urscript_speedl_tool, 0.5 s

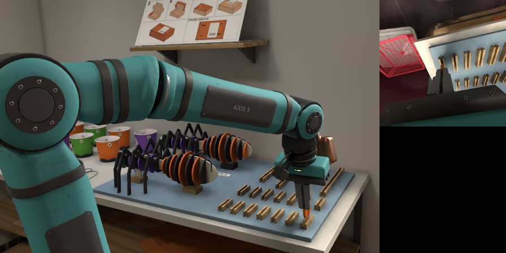R 248 399 878, 14 97 22, -85 0 53, 4. Camera 475, -1 22 97, 100 6 0

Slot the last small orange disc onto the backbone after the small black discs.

speedl(in_tool([-0.056, 0.159, -0.090, 0.00, 0.00, 0.00]), a=5)
rq_move(255)
